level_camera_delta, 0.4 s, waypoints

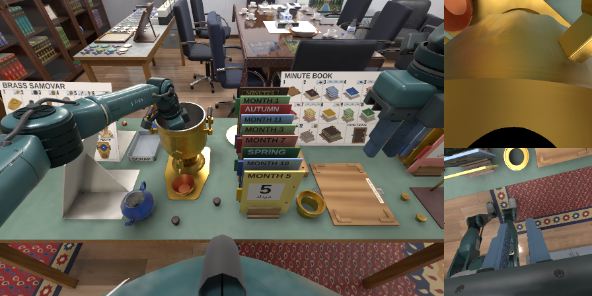R 259 230 231, 0 100 0, 100 0 1, 22. L -134 483 529, 18 98 8, -38 0 93, 56. Base. Head 0 45. Camera 610, 0 70 71, 100 0 0

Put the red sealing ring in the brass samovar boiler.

R500500500 L500508500499500501490 B500500500
